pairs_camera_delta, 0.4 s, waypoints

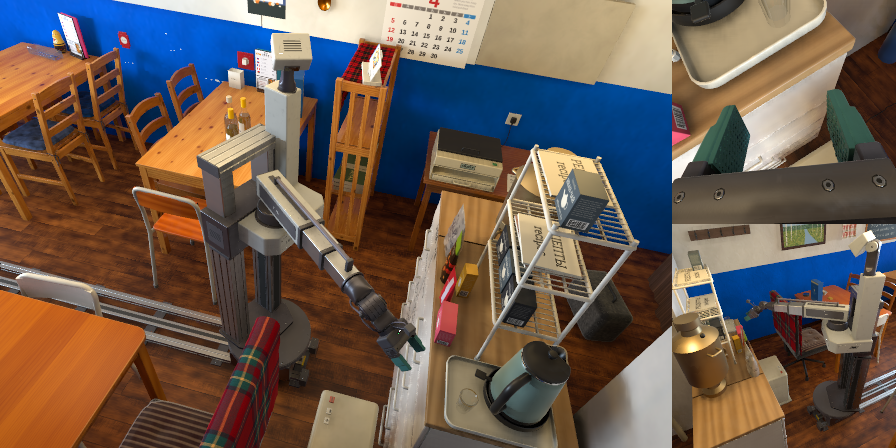R 218 383 1206, 61 79 1, -62 49 -62, 70. Base. Camera 2169, 9 -73 -67

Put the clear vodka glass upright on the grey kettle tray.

done
